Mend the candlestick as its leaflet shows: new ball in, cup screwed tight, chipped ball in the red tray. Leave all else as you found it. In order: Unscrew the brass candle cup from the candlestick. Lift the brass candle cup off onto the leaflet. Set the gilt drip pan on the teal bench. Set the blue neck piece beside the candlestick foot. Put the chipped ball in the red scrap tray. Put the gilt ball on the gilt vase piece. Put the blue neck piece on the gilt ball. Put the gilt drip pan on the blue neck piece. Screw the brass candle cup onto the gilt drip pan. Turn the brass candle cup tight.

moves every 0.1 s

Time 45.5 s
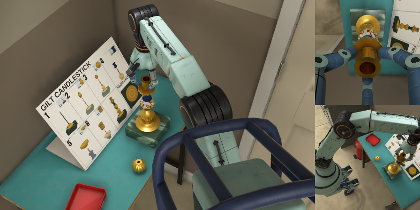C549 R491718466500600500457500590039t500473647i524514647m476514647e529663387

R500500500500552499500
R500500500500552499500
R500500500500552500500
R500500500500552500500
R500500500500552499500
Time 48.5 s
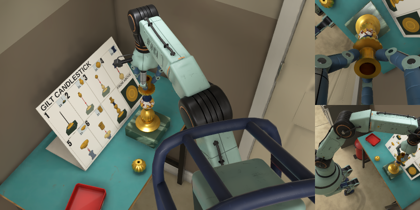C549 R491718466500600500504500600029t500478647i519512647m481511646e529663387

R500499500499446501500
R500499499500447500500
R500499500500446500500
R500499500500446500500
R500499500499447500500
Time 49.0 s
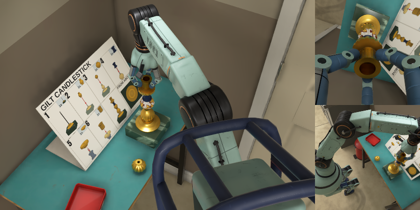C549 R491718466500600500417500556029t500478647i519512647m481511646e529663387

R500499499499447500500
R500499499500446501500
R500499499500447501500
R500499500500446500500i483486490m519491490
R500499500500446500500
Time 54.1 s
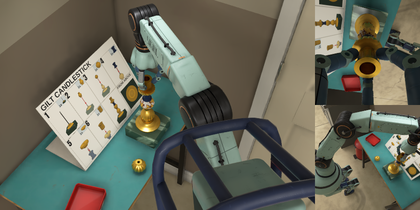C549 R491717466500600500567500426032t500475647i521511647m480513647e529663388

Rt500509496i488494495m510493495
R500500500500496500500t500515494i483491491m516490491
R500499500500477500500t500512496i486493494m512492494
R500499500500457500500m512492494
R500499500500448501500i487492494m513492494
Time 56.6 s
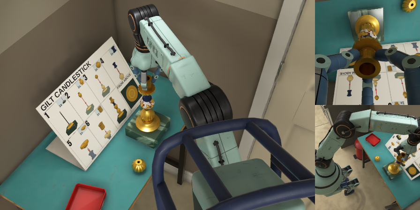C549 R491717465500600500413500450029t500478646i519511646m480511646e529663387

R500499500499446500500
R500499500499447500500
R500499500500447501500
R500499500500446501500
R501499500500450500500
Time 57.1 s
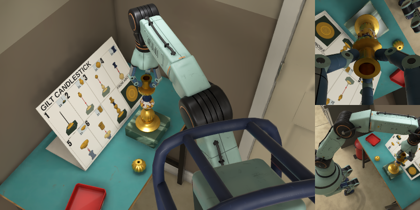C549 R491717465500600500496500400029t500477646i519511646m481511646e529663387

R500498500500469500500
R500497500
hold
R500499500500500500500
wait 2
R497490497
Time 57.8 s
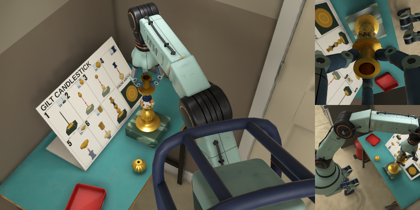C549 R491716465500600500514500401029t500477646i519511646m481511646e529663388

R492482492
R480486481
R469495472500501500500
R464502466i484488491m516488491
R465509467500502500500
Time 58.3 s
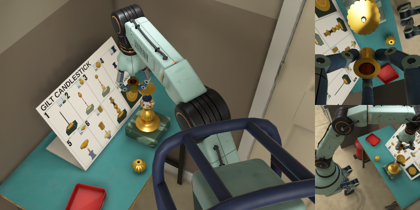C549 R479712454500600500513500401029t500477646i519510646m481511646e526661382

R469520471500505500500
R475532477499508500500
R483542484499509501500
R489548489500510501500
R493549493500511500500
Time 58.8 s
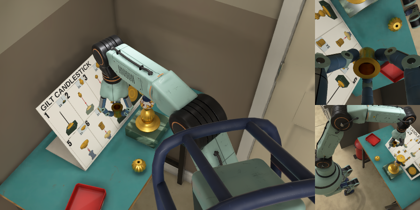C549 R467728443500600500501500400029t500477646i519510646m481511646e524660377

R493550494500510500500
R493549494500510500500
R494550493500510500500
R495548495501509501500
R496547496501508501500
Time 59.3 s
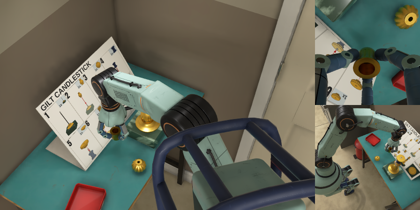C549 R463758439500600500480500402029t500477646i519510646m481511646e519664380

R497544497
R498541498500501500500
R499531499
R500522500
R501511500t500516493i485488492m516487491
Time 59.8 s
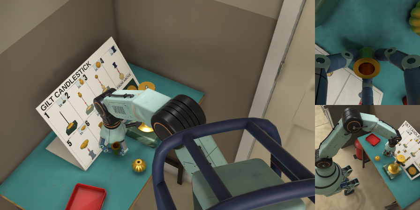C549 R462778438500600500476500403029t500477646i519510646m481511646e513669384

hold
hold
hold
hold
R500501500
R500503500
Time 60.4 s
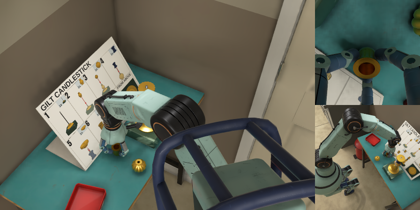C549 R463779438500600500477500403029t500477646i519510646m480511646e513669385

R500504500
R500504500
R500504500
R500500500
hold
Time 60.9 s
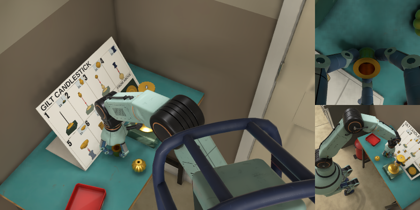C549 R463780438500600500477500403029t500477646i519510646m480511646e513670385

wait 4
Rt500515493i486489492m515488491
Rt500507497i493494497m507494497
Rt500499500i500500501m500500501
Rt500498500i502501500m498501500
Rt500496500i503502500m496502500
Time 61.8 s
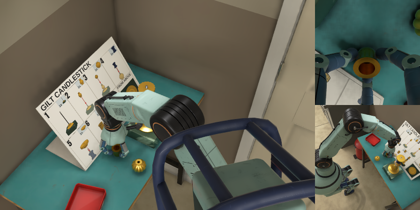C549 R463780438500600500477500403032t500475646i521511647m479512647e513670385

Rt500493500i507504499m494504499
Ri507505500m494504500
Rt500497500i505504500
Ri502502500
R500493500
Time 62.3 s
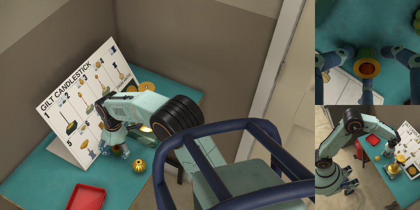C549 R463780438500600500477500403047t500468646i528516646m473516646e513670385

R500483500t500498500i501501500m498501500
R501470500t500489500i509506500m491505500
R502460501
R503454503500501500500i507504500m493504500
R504452504500502500500
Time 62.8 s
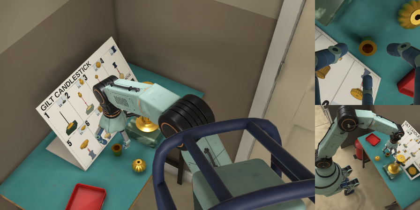C549 R464760439500600500475500403067t500458647i536521646m464521646e518664380

R505452505
R505452506500502499500
R506452506499502499500
R506453506499502500500
R507453507500502500500
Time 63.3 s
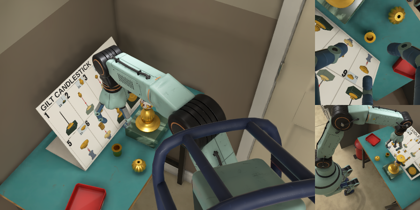C549 R467734442500600500472500404068t500457646i536521646m463521646e523660377

R509453508500502500500
R514458513500503500500
R521465520500506499500
R527476526499508499500
R532489531499510500500
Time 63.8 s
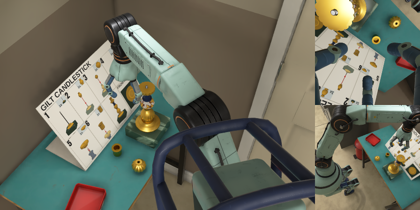C549 R478715452500600500462500408068t500457646i536521646m463521646e526660380

R534497532500510500500
R533500531500510499500
R525504524500508499500
R515510515501504500500
R507509506501502500500
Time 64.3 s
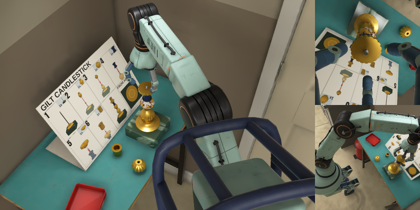C549 R491717465500600500450500414068t500457646i536521646m463521646e529663387

hold
R500501500
hold
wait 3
R499501500
hold
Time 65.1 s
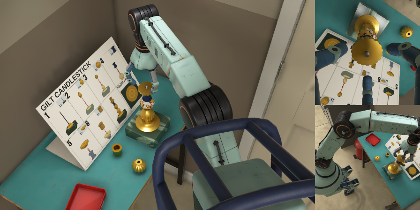C549 R491718465500600500449500414068t500457646i536521646m463521646e529663387

hold
R500502500
R500509500
R500516501
R500517501
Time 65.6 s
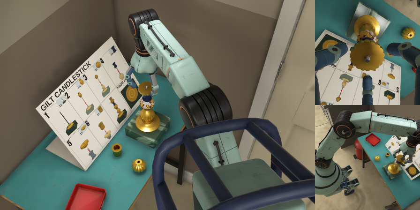C549 R491722466500600500449500414068t500457646i536521646m463521646e529663387

R500514500
hold
R500502500
hold
Rt500505500i496497500m504498500
hold
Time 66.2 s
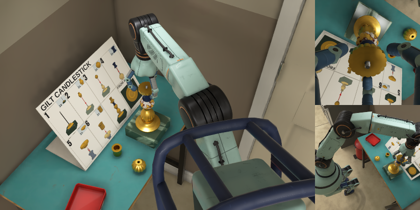C549 R491725466500600500449500414064t500460647i535520646m465520646e529663387

Rt500505500i496498500m504498500
Rt500505500i496498500m504498500
Rt500505500i496498500m504498500
Rt500505500i496498500m504498500
Rt500502499i497498499m502498499
Rt500507498i492495498m508495498
Rt500511496i486492495m514491495
Rt500513496i485491495m516491495
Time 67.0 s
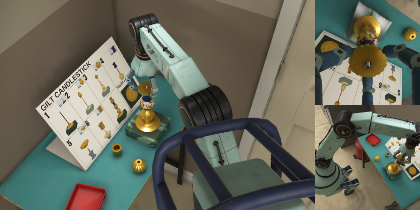C549 R491725466500600500449500414053t500466646i530517646m470518646e529663387

Rm515491495
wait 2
R500488500
R500477499500499500500
R497472494500498500500
R493474486500497500500
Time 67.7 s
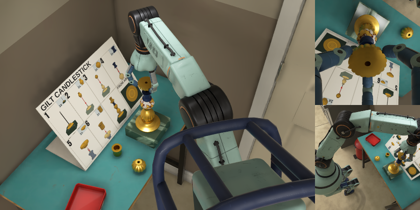C549 R491717465500600500450500413053t500466646i530517646m470518646e529662387

R486484471500494500500
R481496459500491500500
R478504455500490500500
R478510455499490500500
R480520459499491500500
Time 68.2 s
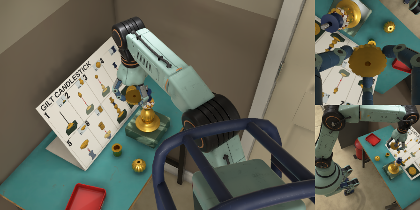C549 R481715444500600500465500407053t500466646i530517646m470517646e531656372

R482530463500492500500
R486537470500493500500
R489542476499494500500
R489545478499494501500
R489546478500494501500
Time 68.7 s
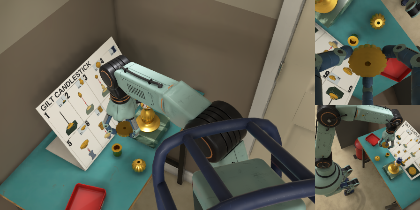C549 R473736427500600500477500403053t500466646i530517646m470517646e531654366

R490545478500495500500
R490545478500495500500
R490546480500495501500
R491547482500495501500
R494545487500496500500
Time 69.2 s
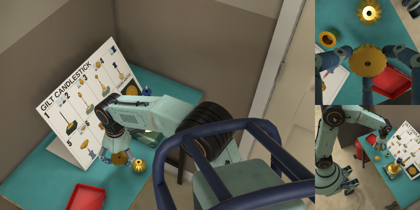C549 R468762416500600500487500401053t500466646i530517646m470517646e526656367

R496543491
R498537496
R500531499500500501500
R500522500
R500514500
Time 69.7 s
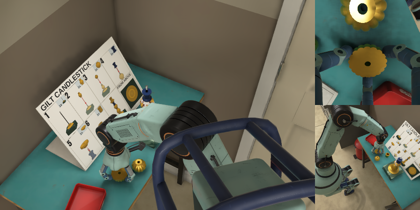C549 R467781414500600500489500401053t500466646i530517646m470517646e518661372

R500506500
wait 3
Rt500506499i493496498m507495498
Rt500499500i499500500m501500500
Rt500498500i502501500m498501500
Rt500496500i503502500m497502500
Rt500494500i506503500m495503500
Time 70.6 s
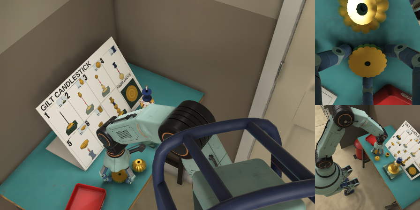C549 R467782414500600500489500401058t500463646i532518646m468519646e518661373

Ri505503500m495503500
Rm497502500
hold
R500494500
R500482500
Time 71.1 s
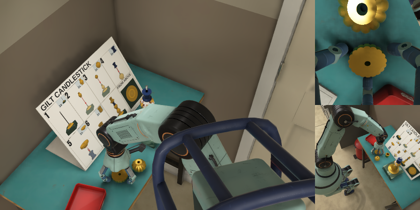C549 R467781414500600500489500401068t500458646i537521646m464521646e518661373

R501468502t500511500i490494500m510494500
R502457505500501500500t500503500i496498500m504497500
R505452510500502500500t500503500
R507451516500504500500t500505500i496498500m504498500
R509452519499505499500t500505500i496498500m504498500
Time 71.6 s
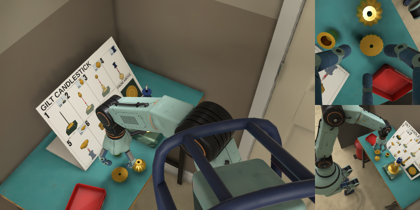C549 R469759418499600501486501401056t500464647i531518646m469518646e527655367

R510453521499506499500t500505500
R510454521500506500500i497499499m502498499
R510454522500505500500t500507498i492495498m508495498
R511453523500505499500t500502500i498498500m502499500
R511455523500506499500t500506498i493496498m507496498
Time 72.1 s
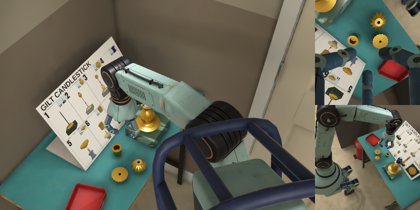C549 R474732430500600500475500403039t500473646i524514645m476513645e532653366

R512457526500507500500t500497501i503502501m497502501
R515463532500507500500
R518473539500508499500
R520485544500510499500
R522494547500511500500
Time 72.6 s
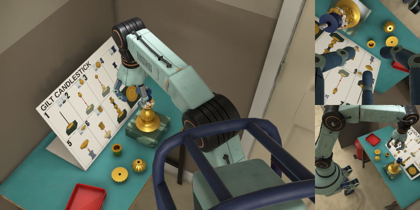C549 R483715448500600500461500408044t500470646i526515646m474515646e530657375

R522500547500510500500
R518505538500508500500
R511510524501505499500
R505510511501502499500
R502505504
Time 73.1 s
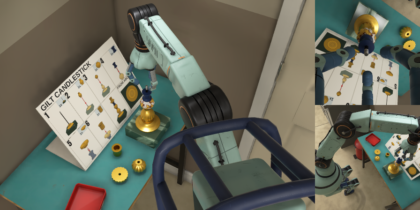C549 R491717465500600500450500413045t500470647i526515646m474515646e529663388

hold
hold
hold
R500511500
R500522500
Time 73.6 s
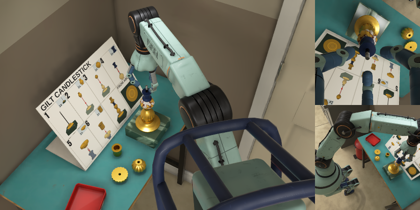C549 R491721466500600500450500413045t500470647i526515646m474515646e529663387

R499528500
R499529500
R500524500
R501517500
R500508499
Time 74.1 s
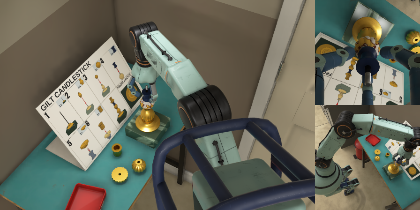C549 R491733466500600500450500413045t500470647i526515646m474515646e528663387

R500502500
R500500500
Rt500505500i497498500m503498500
hold
Rt500505500i496498500m503498500
Rt500505500i496498500m503498500
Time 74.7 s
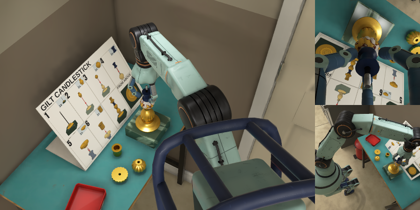C549 R491733466500600500450500413037t500475647i524514646m476514646e528663387

Rt500505500m503498500
Rt500505500i496498500m503498500
Rt500505500i497498500m504498500
Rt500505500i496498500
Rt500505500i496498500m504498500
